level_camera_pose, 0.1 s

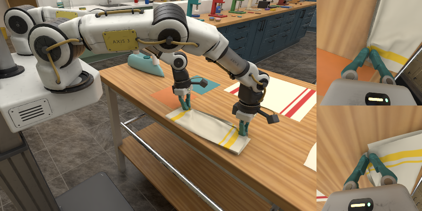R 301 450 527, 5 100 -5, -68 0 -73, 2. L 120 449 683, 21 96 -17, -60 -1 -80, 2. Camera 1344, 0 54 84, 100 0 0
R575612382505600495432500427002 L530612421521596483440499420002

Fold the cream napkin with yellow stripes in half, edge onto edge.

R575613382505600495432500427003 L530613421521596483440499420000
